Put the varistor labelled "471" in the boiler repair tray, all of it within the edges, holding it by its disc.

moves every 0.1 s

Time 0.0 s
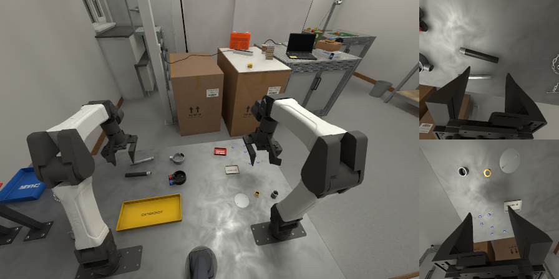C544 R556627345500600498401499485075 L407639355501600499401501485075

hold
R500502508500502500500
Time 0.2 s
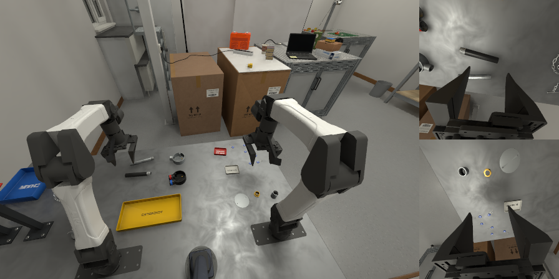C544 R556627345500600498401499485075 L407639355501600499401501485075

R500506520500506499500
R499511536500511499500
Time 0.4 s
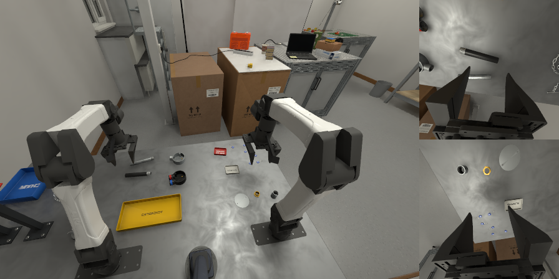C544 R556628349500600497401500489075 L407639355501600499401501485075

R498516550501515499500
R498520558502518499500
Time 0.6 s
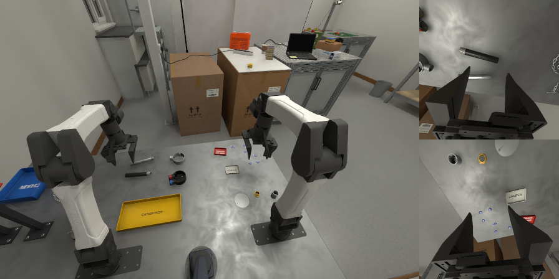C544 R555631358500600497400500498075 L407639355501600499401501485075

R498523560501519499500
R498525560501519498500
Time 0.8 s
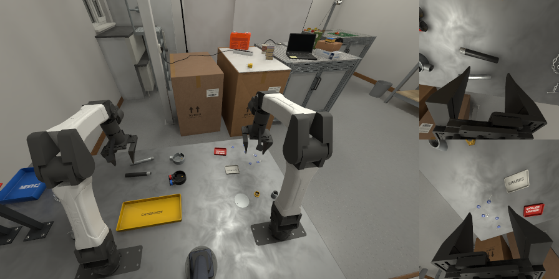C544 R555636369500600497401501510075 L407639355501600499401501485075

R499528559500518498500
R499531556500518498500
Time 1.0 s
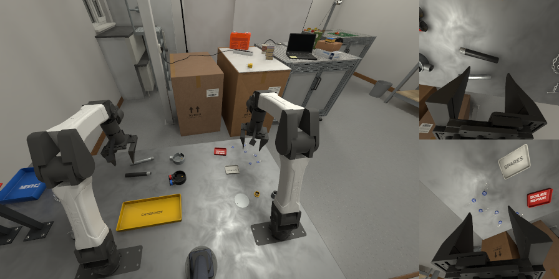C544 R554640379501600497402502521075 L407639355501600499401501485075

R499535554500519499500
R499536548500519498500
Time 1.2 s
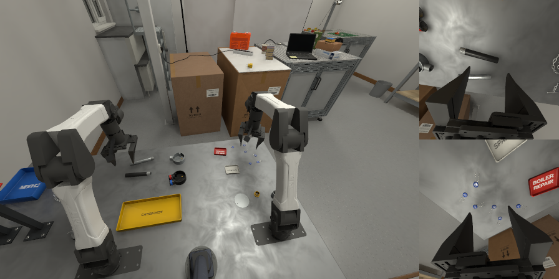C544 R554646388501600497406502533075 L407639355501600499401501485075

R499534540500518498500
R499529531500516498500
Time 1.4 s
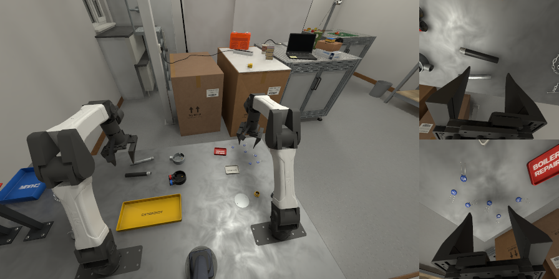C544 R553652395502600496410503543075 L407639355501600499401501485075

R500523522500514499500
R501515514501509499500
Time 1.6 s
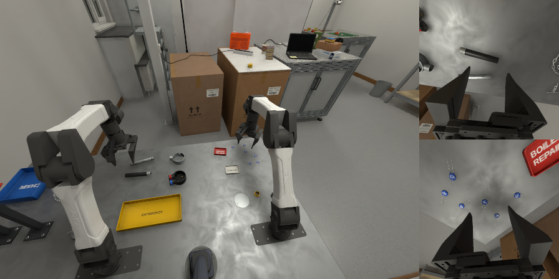C544 R553655398502600496413504550075 L407639355501600499401501485075

R502509509
hold
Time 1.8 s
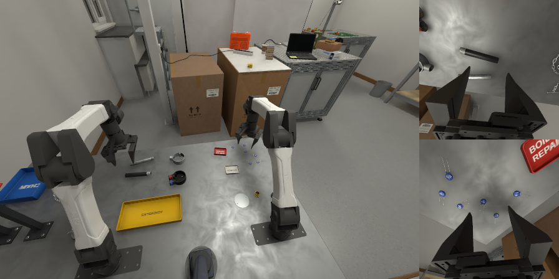C544 R553656398502600497414504551075 L407639355501600499401501485075

hold
R501504504500500500460
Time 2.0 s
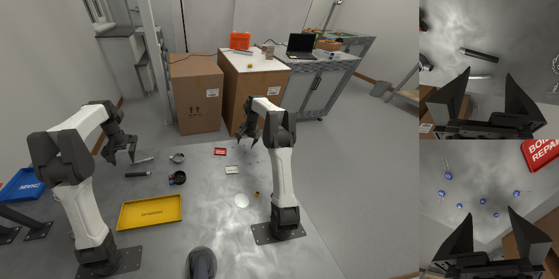C544 R553656399502600497414504551075 L407639355501600499401501485075

R498504504500493500460
R494504503499483500460
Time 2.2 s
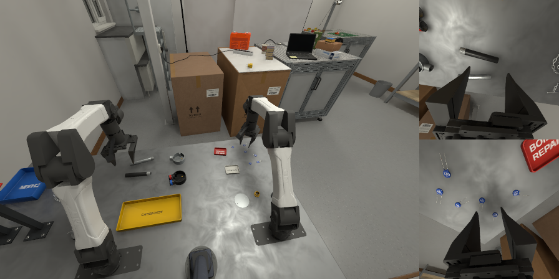C544 R552656399502600497411503546037 L407639355501600499401501485075

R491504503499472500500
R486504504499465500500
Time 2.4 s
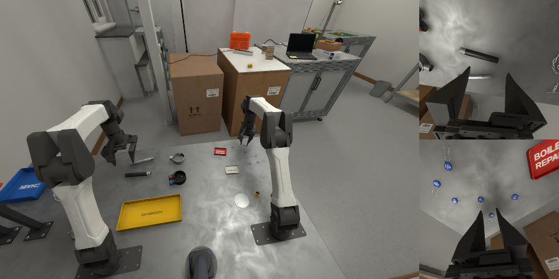C544 R551656400502600497404503529028 L407639355501600499401501485075

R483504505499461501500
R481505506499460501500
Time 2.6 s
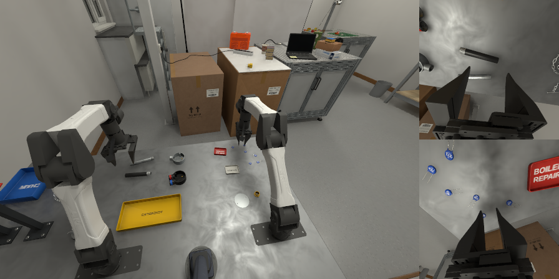C544 R547656401502600498400502504028 L407639355501600499401501485075

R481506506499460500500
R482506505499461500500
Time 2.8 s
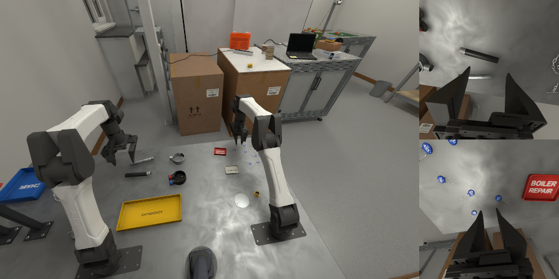C544 R544657403502600499402502478028 L407639355501600499401501485075

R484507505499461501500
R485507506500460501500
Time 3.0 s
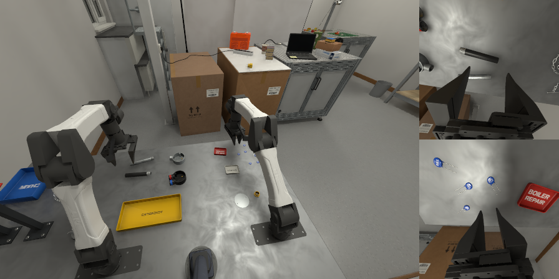C544 R541657404502600500411501455028 L407639355501600499401501485075

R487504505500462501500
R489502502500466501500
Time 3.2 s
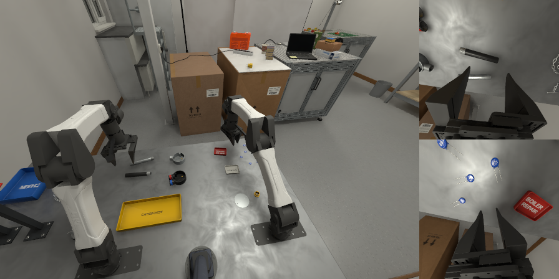C544 R539657404501600500424501435028 L407639355501600499401501485075

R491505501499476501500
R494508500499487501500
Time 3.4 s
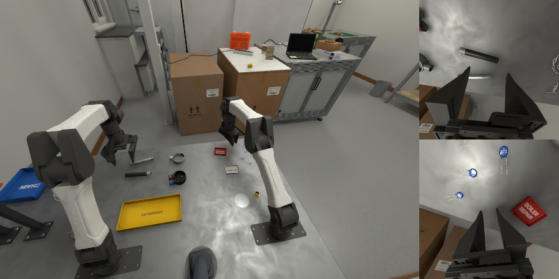C544 R538659405501600500434501425028 L407639355501600499401501485075

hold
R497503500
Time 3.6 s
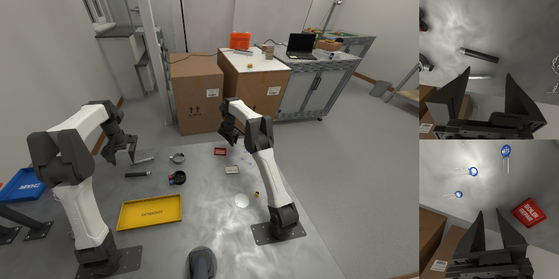C544 R538659405501600499435500424028 L407639355501600499401501485075

hold
hold
R502495494501501501500
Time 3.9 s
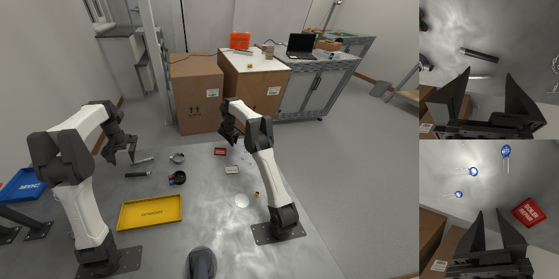C544 R538659405501600499435500424028 L407639355501600499401501485075

R508490486501503500500
R512486471501504500500
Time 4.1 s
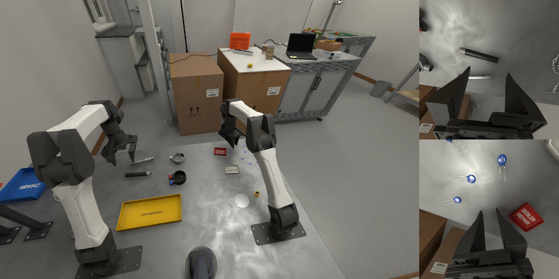C544 R540659401502600498434500425028 L407639355501600499401501485075

R516485462502504501500
R519490460503504501500
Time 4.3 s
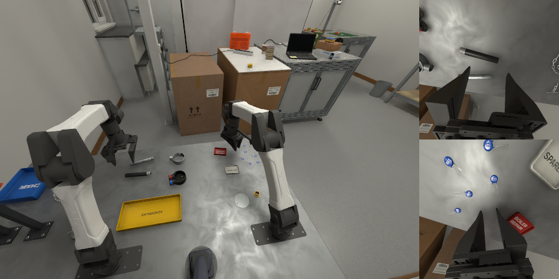C544 R543657393502600499433500426028 L407639355501600499401501485075

R518497465502505500500
R514502472
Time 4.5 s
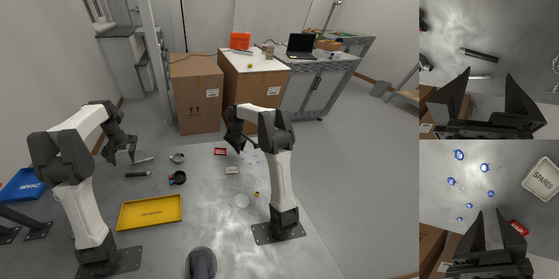C544 R545657387501600500431501428028 L407639355501600499401501485075

R510503479500503500500
R506501488501502500500
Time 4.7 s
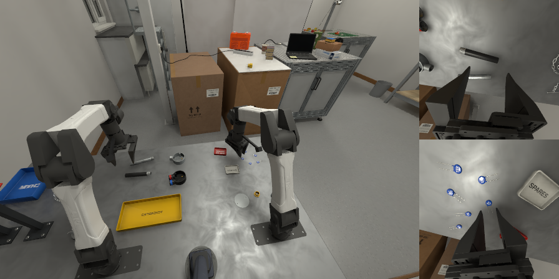C544 R547659384502600499430500429028 L407639355501600499401501485075

hold
hold
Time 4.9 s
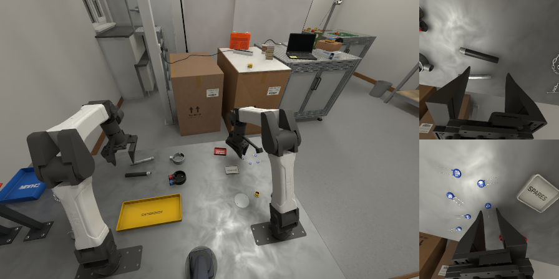C544 R547659383502600499430500429028 L407639355501600499401501485075

hold
R503500501
R504504501503500500500
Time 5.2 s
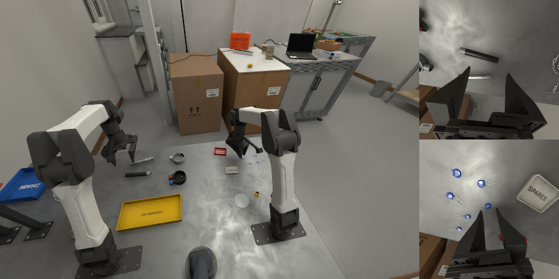C544 R547660383502600499430500429028 L407639355501600499401501485075

R504508500502500500500
R504509500
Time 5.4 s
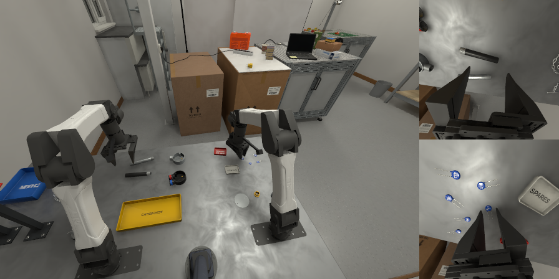C544 R548662382502600499430501429028 L407639355501600499401501485075

R504510501500500499500
R503510500
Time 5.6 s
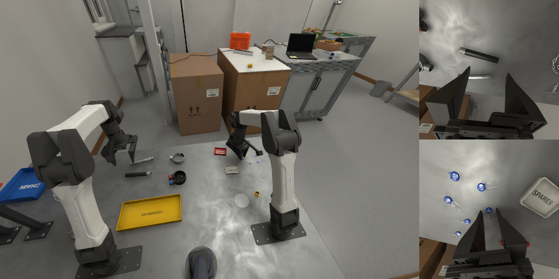C544 R548663383502600500430501429028 L407639355501600499401501485075

R503510499
hold
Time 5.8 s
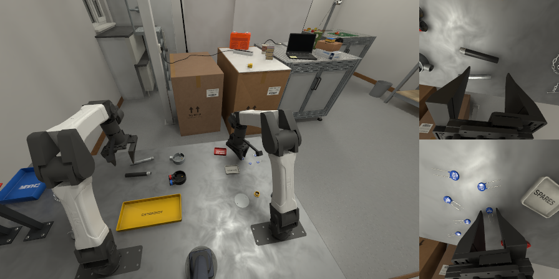C544 R548663383502600500430501429028 L407639355501600499401501485075

hold
R503507498498500499482
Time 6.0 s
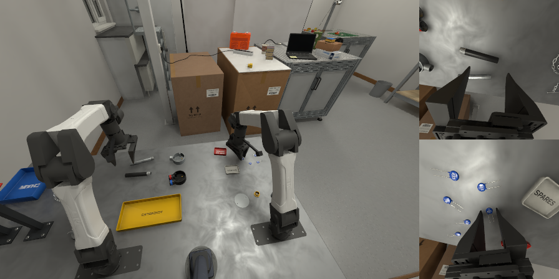C544 R548664383502600500430501429028 L407639355501600499401501485075

hold
R503507500
